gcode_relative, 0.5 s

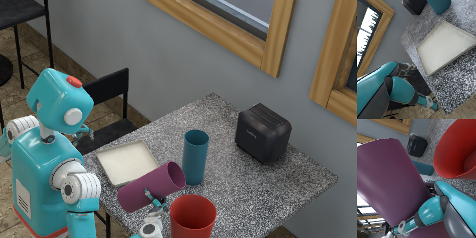R 278 -182 239, 27 87 40, 82 1 -57, 63, tips 10 -13 79, 13 76 78, 2 76 80, -8 75 79, -19 68 68. L 297 235 132, 0 0 -100, -100 0 0, 63, tips 10 8 81, 14 -69 82, 3 -70 83, -8 -70 80, -19 -69 68. Camera -496 -1028 1429, 56 55 -62, 74 -67 7

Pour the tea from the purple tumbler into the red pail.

T1 G91 G1 X4.6 Y-6.2 Z1.0 A15.8 B14.0 C1.4 S63.4
T1 M100 (little) -0.1 -1.4 0.5
